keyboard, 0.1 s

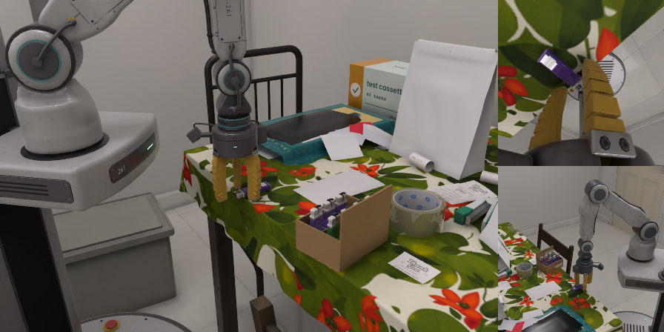R -41 433 832, -1 100 0, 2 0 -100, 51. Camera 441, -2 41 91, 100 4 0

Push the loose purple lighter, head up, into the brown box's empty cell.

> x28
